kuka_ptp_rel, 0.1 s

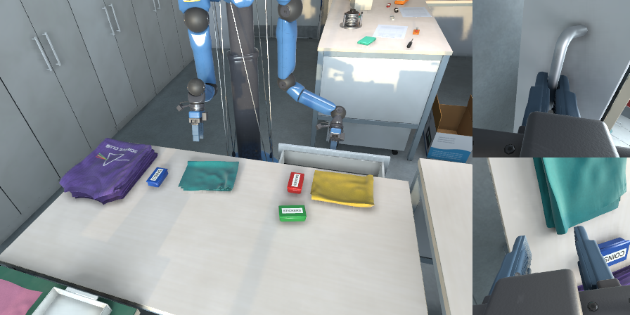R joints 8 -10 135 -3 -101 -84, 422 -277 916, 40 -11 -91, 88 -25 41, 50. L joints 52 -7 82 58 -70 -5, 424 363 717, 75 -34 -57, 53 -22 82, 10. Torso joints 667. Base. Camera 1588 -155 1713, -78 3 -63, 10 99 -8

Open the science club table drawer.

R: PTP_REL {A1 0.05, A2 -0.01, A3 0.00, A4 0.03, A5 0.01, A6 -0.03}
L: PTP_REL {A1 0.37, A2 -0.14, A3 0.15, A4 -0.04, A5 -0.30, A6 -0.20}
L: GRIP(0.4)
